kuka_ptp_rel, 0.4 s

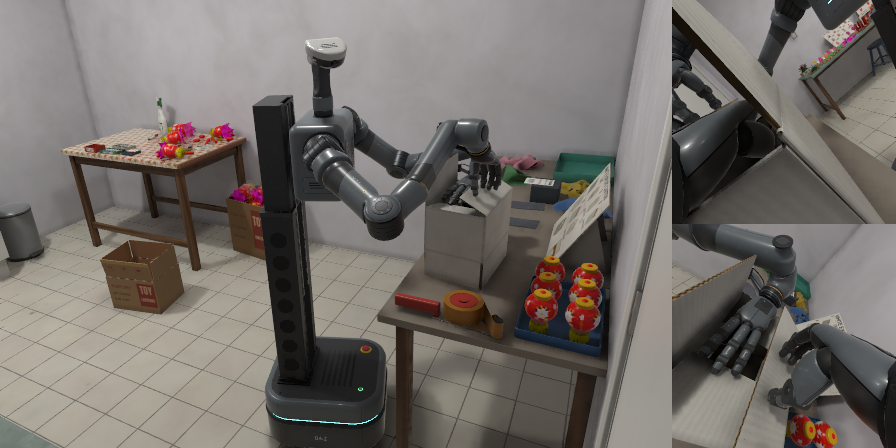R joints 43 56 -24 122 79 -80 3, 532 -114 293, 1 0 -100, 54 84 1, 51, tips 16 14 123, 27 83 125, 6 80 124, -16 80 121. L joints 38 27 -25 94 104 -91 -65, 481 -9 175, -19 -39 -90, 43 79 -44, 54, tips 28 -77 101, 34 -145 94, 6 -151 104, -22 -144 97. Torso joints 634. Base. Camera 328 -1570 820, -15 90 -40, 99 14 -5

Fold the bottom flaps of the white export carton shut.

R: PTP_REL {A1 -11.45, A2 4.86, A3 4.82, A4 4.04, A5 0.81, A6 4.06, A7 -5.05}
R: GRIP(48.7)
R: SET_thumb({thumb_x 0.4, thumb_y -1.7, thumb_z 0.8})
R: SET_index({index_x 0.0, index_y -2.2, index_z -1.2})
L: PTP_REL {A1 0.64, A2 -0.45, A3 -0.28, A4 -1.17, A5 -0.16, A6 -0.05, A7 -0.20}
L: GRIP(53.0)
SET_base({forward 0.1, left 0.0, turn_left 0.05})
